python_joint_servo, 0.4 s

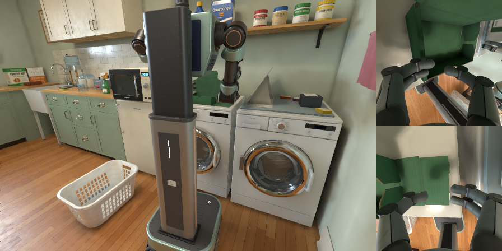R joints 20 -7 97 2 -101 105, 569 -167 896, 27 14 -95, -19 -96 -20, 39, tips 0 -29 130, 12 28 131, -12 28 130. L joints 43 6 62 43 -106 84, 615 151 945, -4 -60 -80, -22 -78 59, 22, tips 0 17 130, 12 -16 130, -12 -28 137. Torso joints 745. Base. Camera -799 -338 1195, 88 33 -35, 35 -94 -3
right.servo_j([0.349, -0.117, 1.688, 0.027, -1.756, 1.828])
right.gripper.move(0.039)
right.move_thumb(0.000, -0.029, 0.130)
right.move_index(0.012, 0.028, 0.131)
right.move_middle(-0.012, 0.028, 0.130)
left.servo_j([0.748, 0.106, 1.088, 0.746, -1.849, 1.470])
left.gripper.move(0.022)
left.move_thumb(0.000, 0.017, 0.130)
left.move_index(0.012, -0.016, 0.130)
left.move_middle(-0.012, -0.028, 0.137)
torso.move(0.745)
base.move(0.000, 0.000, 0.000)

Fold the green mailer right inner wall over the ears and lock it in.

right.servo_j([0.348, -0.118, 1.689, 0.027, -1.755, 1.828])
left.servo_j([0.748, 0.108, 1.087, 0.751, -1.847, 1.471])
left.gripper.move(0.017)
left.move_index(0.012, -0.017, 0.131)
left.move_middle(-0.012, -0.016, 0.131)
